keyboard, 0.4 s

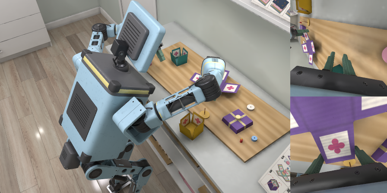R 250 1202 1205, -11 97 -19, 87 0 -50, 88. L 12 1172 1536, 39 72 -57, -40 69 60, 24. Base. Camera 1267, -6 70 71, 100 8 0

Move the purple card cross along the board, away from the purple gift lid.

R> a24 w17 q30 x4 L> d11 f10 s15 e1 l1
